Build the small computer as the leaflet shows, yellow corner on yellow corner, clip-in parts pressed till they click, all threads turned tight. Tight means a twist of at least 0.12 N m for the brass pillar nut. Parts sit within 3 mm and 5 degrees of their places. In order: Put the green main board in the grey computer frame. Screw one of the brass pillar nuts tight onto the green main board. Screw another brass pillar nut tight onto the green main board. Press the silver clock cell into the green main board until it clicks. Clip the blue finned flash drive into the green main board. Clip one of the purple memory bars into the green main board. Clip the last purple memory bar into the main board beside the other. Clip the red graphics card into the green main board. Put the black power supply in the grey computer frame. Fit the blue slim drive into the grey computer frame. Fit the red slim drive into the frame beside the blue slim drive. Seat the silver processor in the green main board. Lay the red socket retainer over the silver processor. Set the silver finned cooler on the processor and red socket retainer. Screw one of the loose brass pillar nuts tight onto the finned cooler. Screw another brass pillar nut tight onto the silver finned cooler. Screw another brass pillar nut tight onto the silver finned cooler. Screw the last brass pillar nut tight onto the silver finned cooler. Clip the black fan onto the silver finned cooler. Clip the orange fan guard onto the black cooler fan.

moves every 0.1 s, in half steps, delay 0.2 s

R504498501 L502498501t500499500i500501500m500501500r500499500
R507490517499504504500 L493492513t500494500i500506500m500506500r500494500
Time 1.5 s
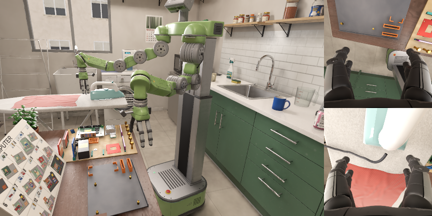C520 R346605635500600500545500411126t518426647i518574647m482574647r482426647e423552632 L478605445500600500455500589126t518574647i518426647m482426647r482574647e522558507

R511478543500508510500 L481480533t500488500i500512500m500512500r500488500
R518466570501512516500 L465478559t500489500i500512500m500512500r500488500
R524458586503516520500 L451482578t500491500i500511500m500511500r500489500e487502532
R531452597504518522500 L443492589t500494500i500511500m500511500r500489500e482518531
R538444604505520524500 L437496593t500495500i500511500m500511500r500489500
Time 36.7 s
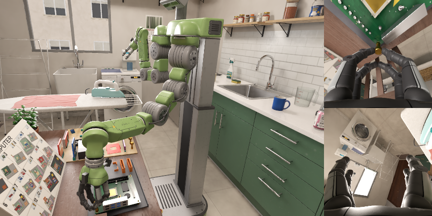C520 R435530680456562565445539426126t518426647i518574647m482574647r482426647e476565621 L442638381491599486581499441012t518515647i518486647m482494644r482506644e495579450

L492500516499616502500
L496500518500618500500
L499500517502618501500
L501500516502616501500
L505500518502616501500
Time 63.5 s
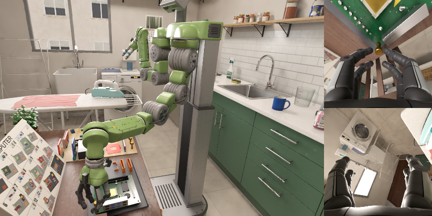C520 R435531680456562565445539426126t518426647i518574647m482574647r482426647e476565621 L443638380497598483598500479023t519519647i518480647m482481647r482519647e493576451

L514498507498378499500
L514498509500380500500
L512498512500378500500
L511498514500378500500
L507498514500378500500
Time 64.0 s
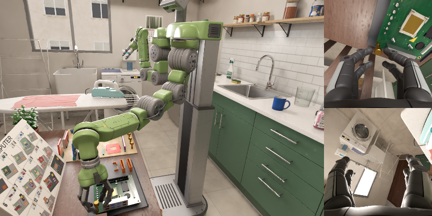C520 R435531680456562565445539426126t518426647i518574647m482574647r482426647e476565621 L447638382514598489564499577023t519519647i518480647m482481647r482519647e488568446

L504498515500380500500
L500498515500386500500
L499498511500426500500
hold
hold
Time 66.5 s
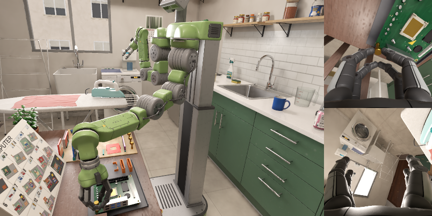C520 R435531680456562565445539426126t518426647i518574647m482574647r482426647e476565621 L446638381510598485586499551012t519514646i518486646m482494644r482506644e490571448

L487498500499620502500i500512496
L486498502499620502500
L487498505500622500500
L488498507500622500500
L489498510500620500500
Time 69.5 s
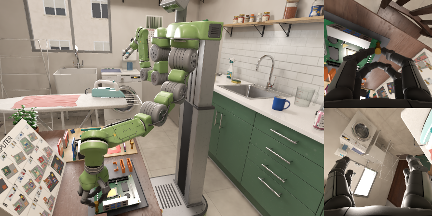C520 R436530680456562565445539426126t518426647i518574647m482574647r482426647e476565621 L442638387488598514421499438011t520513646i518486646m482495643r482505643e493575442

L504500506501534498500i502534481
L504500506500534500500i502534481
L504500506500532500500t498476487i502534481
L504500506502522501500i502534481
Li502534481
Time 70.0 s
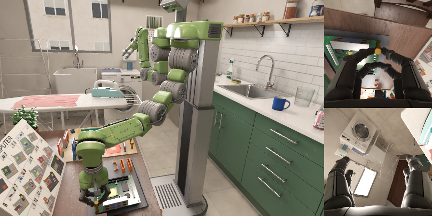C520 R435530680456562565445539426126t518426647i518574647m482574647r482426647e476565621 L443638388493598516408499461011t520513645i518486647m482495643r482505643e491574441

Li502534481
Li502534481
Li502534481
Li502534481
Li502534481
Li503534481
L501498503500500500500i503534481
Li503534481
Li503534481
L501498503i503534481
Lt499479490i503530485m500521488r500479488
Lt500491496i501513495m500509495r500491495
Lt500501500i500500501m500499500r500501500
Lt500501500i500499500m500498500r500502500
Lt499502500i500499500m500497500r500503500
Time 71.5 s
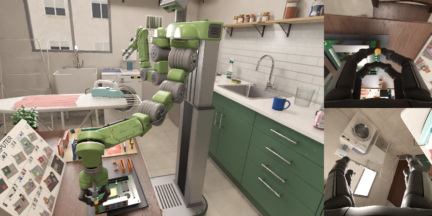C520 R435530680456562565445539426126t518426647i518574647m482574647r482426647e476565621 L443638388493598517405499468011t519513646i518486647m482495643r482505643e491574440

Lt500502500i500499499
Lt500503500i500498499m500497500r500503500
Li500497499
Lt500501500i500498500
Lm500495501r500505501
Lt499501500m500493502r500506502
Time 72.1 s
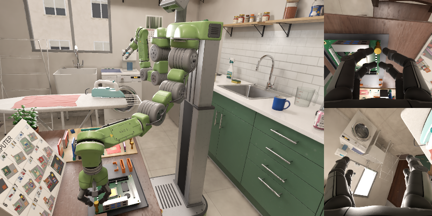C520 R435531680456562565445539426126t518426647i518574647m482574647r482426647e476565621 L443638388494598517405499468020t519518646i518481647m482490643r482510643e491574440

Lr500507503
Lm500495502r500505502
Lt500501501
Lm500498501r500502501
hold
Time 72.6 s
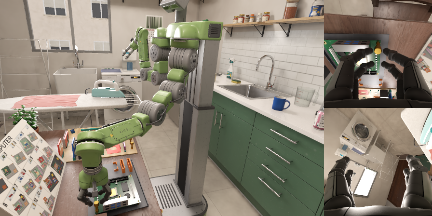C520 R435531680456562565445539426126t518426647i518574647m482574647r482426647e476565621 L443638388494598517405499468022t518519646i518480647m482482646r482518646e491574440

hold
L501482503t500501500i500499500m500498500r500502500
L499468506
L490458522500490500500
L479458545500478500500
L463464573500462500500
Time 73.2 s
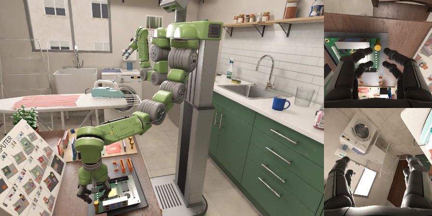C520 R435530680456562565445539426126t518426647i518574647m482574647r482426647e476565621 L442634389493598517406499467024t519520647i518480647m482480646r482520647e491573441

L454476598501448498500
L449486613503440499500
L451488619502438501500
L457492621502438501500
L460494623502436501500
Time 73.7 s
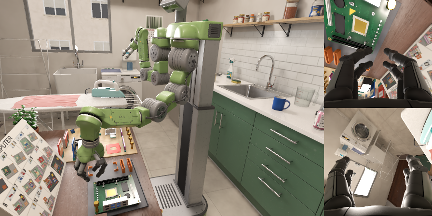C520 R435531680456562565445539426126t518426647i518574647m482574647r482426647e476565621 L430627414487598511430499428025t519520647i518480647m482480646r482520647e494577459

L465496623502434501500
L470496625502434501500
L477496626504434500500
L481498626504432500500
L487500626502432501500
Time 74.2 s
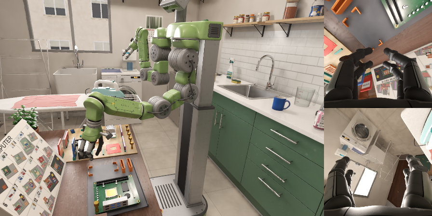C520 R435531680456562565445539426126t518426647i518574647m482574647r482426647e476565621 L421626445482598502482499402025t519520647i518480647m482480646r482520647e500579478

L494500627502432501500
L501500626502432501500
L505500626502432501500
L512500625502432501500
L517500625502432501500
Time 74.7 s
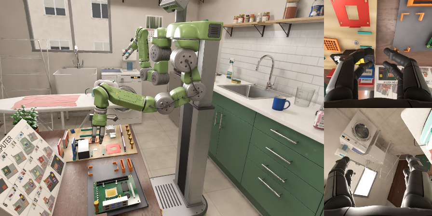C520 R435531681456562565445539426126t518426647i518574647m482574647r482426647e476565621 L420626475483598492536499407025t519520647i518480647m482480646r482520647e505578487

L524500624503432499500e495486531
L529498622504432500500e490490531
L535498620504432500500e487492532
Re499500502 L540502618503434499500e486484535
L544502618503436499500e485486537
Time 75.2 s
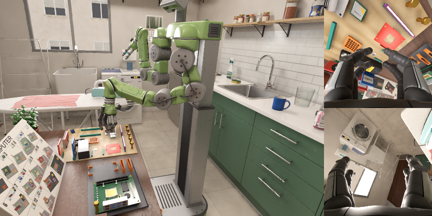C520 R435531681456562565445539426126t518426647i518574647m482574647r482426647e476565621 L426625510491598484586500449025t519520647i518480647m482480646r482520647e505574497

L548502615503436499500
L554504611503436499500
L556506608503440499500e490486540
L553510595503446499500e491494538
L547512579503454499500
